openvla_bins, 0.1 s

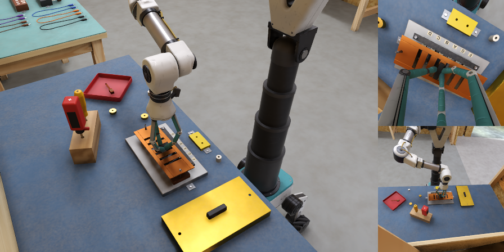R -84 68 1047, -2 73 68, 47 61 -64, 8, tips 0 -18 199, 8 3 198, -2 4 199. Base. Camera 808, 0 -75 -67

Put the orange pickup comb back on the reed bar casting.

128 129 129 128 128 128 0 128 128 128 128 128 128 128 128 128 128 128 128
